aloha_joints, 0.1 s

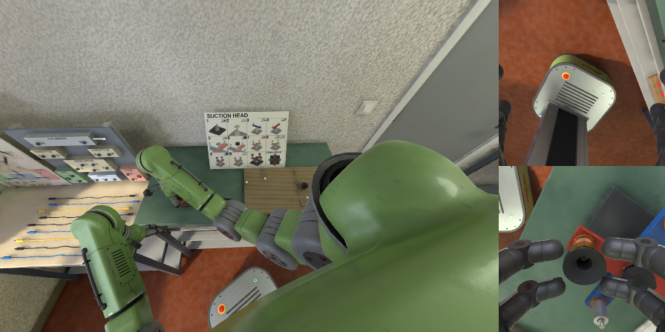R joints -24 22 24 72 107 163 130, 536 7 104, 0 0 -100, 100 1 0, 28, tips 18 -21 130, 18 23 131, -18 22 131, -18 -22 131. L joints -1 -30 72 69 122 145 -118, 436 191 69, 0 0 -100, 48 -88 0, 126, tips 18 74 147, 18 -74 147, -18 -74 147, -18 74 147. Torso joints 755. Base. Head -35 52. Camera 96 -43 746, 51 -36 -79, -57 -82 0
[-0.020, -0.520, 1.255, 1.206, 2.137, 2.526, -2.055, 1.00, 0.018, 0.074, 0.147, 0.018, -0.074, 0.147, -0.018, -0.074, 0.147, -0.018, 0.074, 0.147, -0.424, 0.386, 0.421, 1.254, 1.861, 2.841, 2.277, 0.22, 0.018, -0.021, 0.130, 0.018, 0.023, 0.131, -0.018, 0.022, 0.131, -0.018, -0.022, 0.131, 0.755, 0.000, 0.000, 0.000, -0.610, 0.901]

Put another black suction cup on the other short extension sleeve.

[-0.021, -0.523, 1.257, 1.209, 2.136, 2.527, -2.055, 1.00, 0.018, 0.074, 0.147, 0.018, -0.074, 0.147, -0.018, -0.074, 0.147, -0.018, 0.074, 0.147, -0.403, 0.287, 0.622, 1.168, 1.822, 2.888, 2.179, 0.21, 0.018, -0.021, 0.130, 0.018, 0.021, 0.131, -0.018, 0.022, 0.131, -0.018, -0.022, 0.131, 0.755, 0.000, 0.000, 0.000, -0.609, 0.901]
